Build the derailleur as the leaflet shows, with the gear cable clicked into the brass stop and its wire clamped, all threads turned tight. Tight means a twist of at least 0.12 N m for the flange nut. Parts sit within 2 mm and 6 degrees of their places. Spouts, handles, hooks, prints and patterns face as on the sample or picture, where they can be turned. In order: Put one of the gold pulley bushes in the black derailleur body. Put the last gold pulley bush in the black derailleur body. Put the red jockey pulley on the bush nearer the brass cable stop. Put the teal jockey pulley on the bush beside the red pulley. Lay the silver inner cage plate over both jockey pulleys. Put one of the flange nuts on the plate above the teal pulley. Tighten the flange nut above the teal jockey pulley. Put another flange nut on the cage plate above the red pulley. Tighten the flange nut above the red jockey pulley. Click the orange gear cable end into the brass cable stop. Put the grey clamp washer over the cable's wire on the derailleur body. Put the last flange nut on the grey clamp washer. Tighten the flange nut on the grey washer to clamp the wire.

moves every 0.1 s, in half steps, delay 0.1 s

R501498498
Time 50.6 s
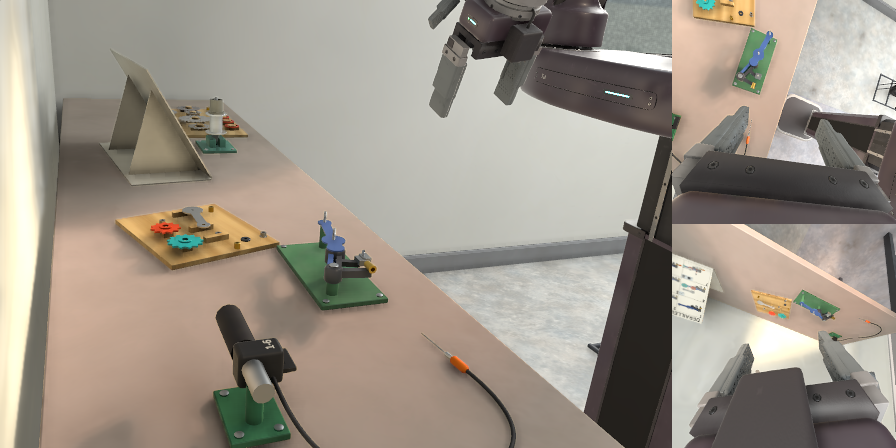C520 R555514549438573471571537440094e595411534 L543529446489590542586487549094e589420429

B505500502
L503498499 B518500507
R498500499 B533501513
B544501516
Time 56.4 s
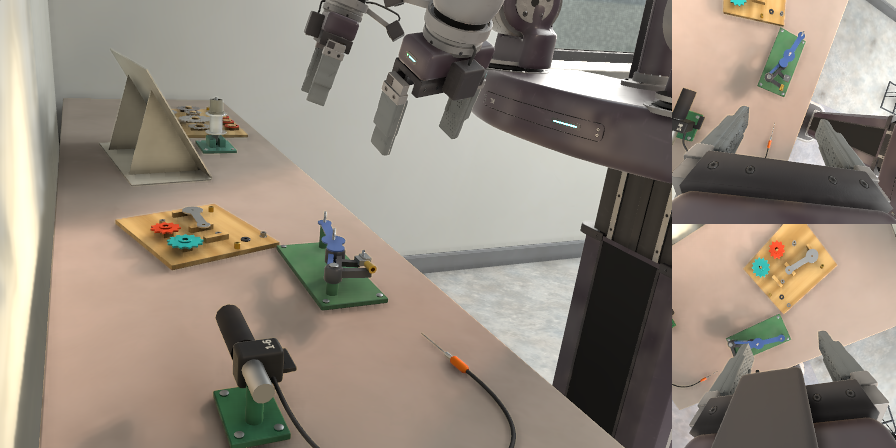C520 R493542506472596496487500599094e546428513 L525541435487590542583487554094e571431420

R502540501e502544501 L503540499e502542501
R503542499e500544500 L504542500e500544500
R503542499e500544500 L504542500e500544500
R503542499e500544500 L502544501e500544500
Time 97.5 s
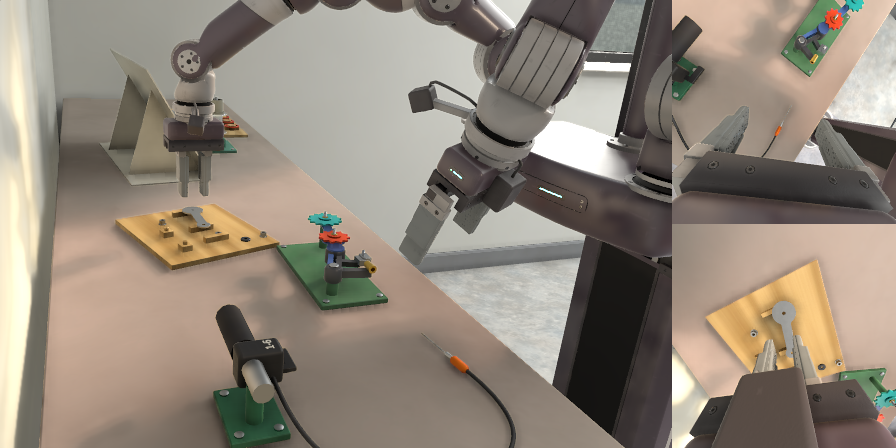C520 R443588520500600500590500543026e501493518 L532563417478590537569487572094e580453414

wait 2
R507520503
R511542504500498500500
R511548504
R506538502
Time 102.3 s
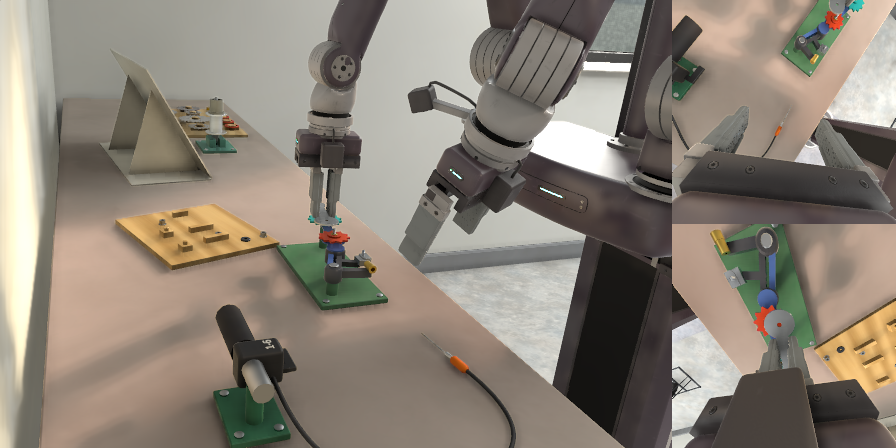C520 R501582488500600500402500480015e532464500 L532563416478590537569487572094e580453414

hold
R502500501
hold
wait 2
R509500506
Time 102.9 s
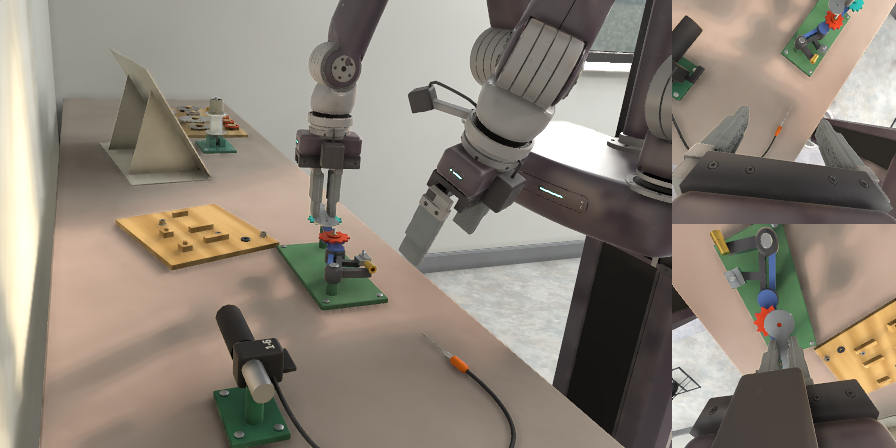C520 R501582488500600500402500480015e532464500 L532563416478590537569487572094e580453414

R514504508
R516506509
R514508508
R510510506
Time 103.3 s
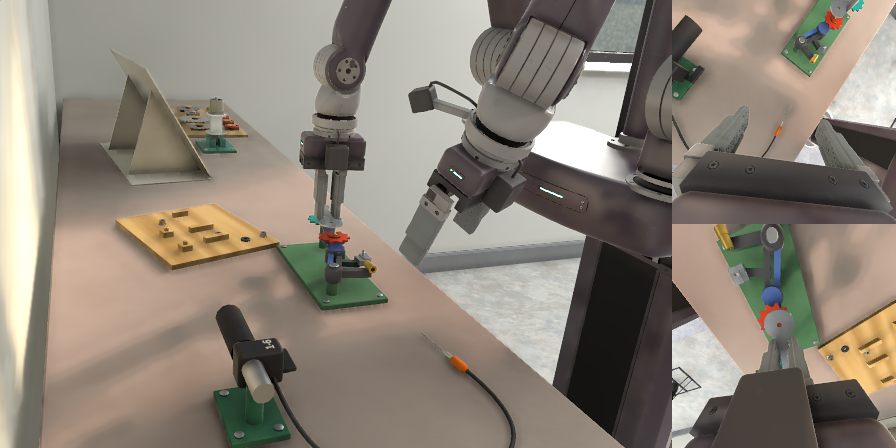C520 R503583489500600500402499480015e533464500 L532563416478590537569487572094e580453414

R505510504
R502508501
R502508501
R502512501
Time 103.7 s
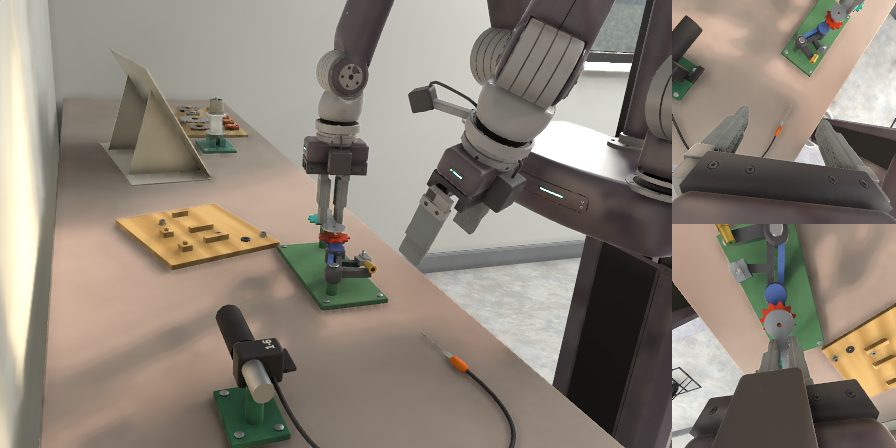C520 R504585489500600500402500480015e532466500 L532563416478590537569487572094e580453414

R502512501
R500506500
hold
hold
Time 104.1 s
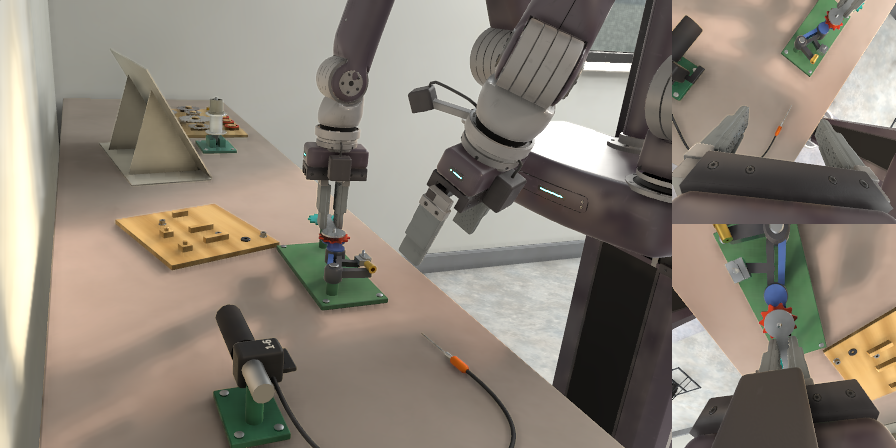C520 R504587490500600500402500480015e531467499 L532563416478590537569487572094e580453414

hold
R502500501500500500511
hold
hold
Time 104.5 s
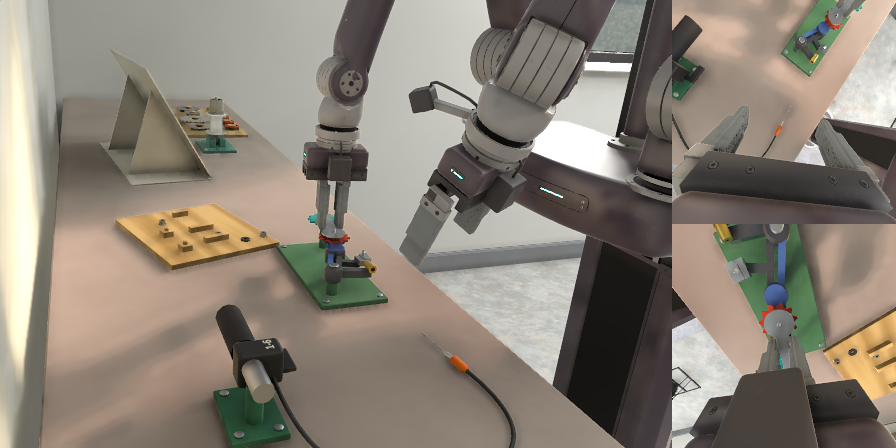C520 R504588490500600500402500480026e531467499 L532563416478590537569487572094e580453414

hold
R502496501
R499482502
R493464506500506500494
